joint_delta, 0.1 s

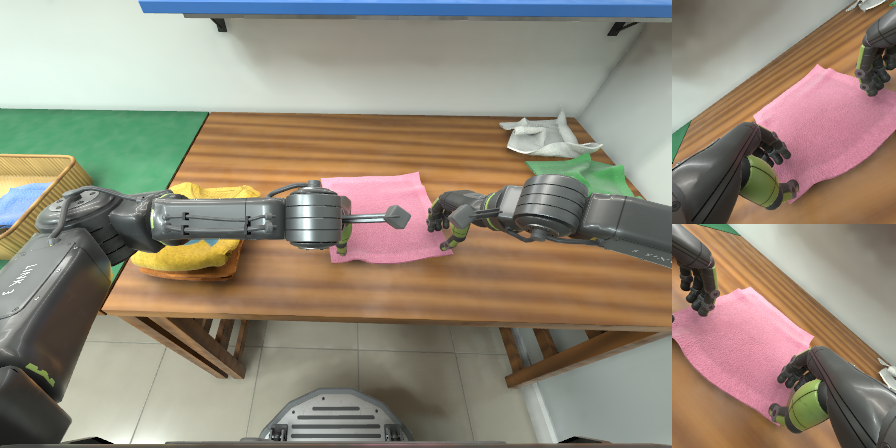R joints 78 68 -89 128 -127 56 -122, 431 -206 31, -2 11 -99, 97 23 1, 30, tips 15 24 125, 21 69 125, 4 70 125, -12 70 122, -28 72 109. L joints 71 21 -83 120 37 -94 92, 418 -15 33, 0 -11 -99, -100 4 -1, 30, tips 15 -24 124, 21 -69 126, 4 -69 126, -12 -70 122, -27 -72 109. Torso joints 306. Base. Head 0 52. Camera 97 -2 488, 62 0 -78, 0 -100 0

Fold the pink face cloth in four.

R487496496497481492508501t500500500i500500500m500500500r500501500l500501500 L489499491497485507503499t500500500m500500500r500500500l500500500 B500500500 E501500
